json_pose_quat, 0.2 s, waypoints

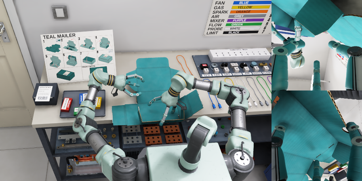R 478 -16 863, -9 32 -94, -28 90 33, 142, tips 0 -82 147, 72 41 146, -71 41 146. L 605 94 949, -4 -95 -30, 79 16 -59, 65, tips 0 41 147, 35 -21 147, -35 -21 146. Base. Camera -382 265 1977, 68 -10 -73, -10 -99 4
{"right": {"position": [0.478, -0.016, 0.863], "rotation": [0.023, 0.150, -0.974, -0.167], "gripper": 0.142, "thumb": [0.000, -0.082, 0.147], "index": [0.072, 0.041, 0.146], "middle": [-0.071, 0.041, 0.146]}, "left": {"position": [0.605, 0.094, 0.949], "rotation": [0.247, 0.365, 0.720, -0.536], "gripper": 0.065, "thumb": [0.000, 0.041, 0.147], "index": [0.035, -0.021, 0.147], "middle": [-0.035, -0.021, 0.146]}, "base": [0.000, 0.000, 0.000]}

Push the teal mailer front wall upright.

{"right": {"position": [0.493, -0.013, 0.858], "rotation": [0.008, 0.042, -0.982, -0.181], "thumb": [0.000, -0.083, 0.147], "index": [0.071, 0.041, 0.147]}, "left": {"middle": [-0.035, -0.021, 0.147]}}
